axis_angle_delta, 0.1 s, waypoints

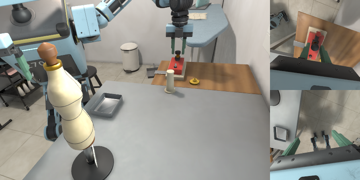R 499 5 192, 0 0 -100, 0 -100 0, 110. L 303 631 91, 0 -1 -100, 47 89 -1, 34. Base. Camera 1003 292 410, -82 14 -56, 23 97 -10

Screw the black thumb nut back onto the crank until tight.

right position: 0.0 0.0 0.0
left position: 0.0 -0.1 0.0; rotation: 0.02 0.02 1.00 23.0
base: 0.0 0.0 0.0
